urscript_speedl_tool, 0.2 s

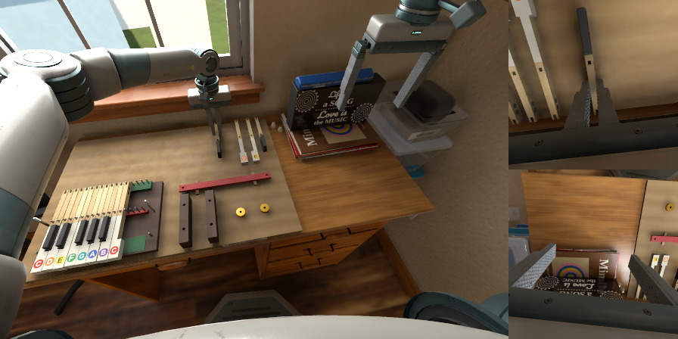R 269 294 420, 0 100 0, -100 0 -8, 128. L -140 539 593, 0 100 0, -98 0 -19, 12. Base. Camera 575, 0 79 61, 100 0 0

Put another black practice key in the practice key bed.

speedl(in_tool([0.000, 0.000, 0.000, 0.00, 0.00, 0.00]), a=5) # right
rq_move(0) # right
speedl(in_tool([0.000, 0.000, -0.003, -0.01, 0.02, 0.00]), a=5) # left
rq_move(238) # left
set_base([0.000, 0.000, 0.00])
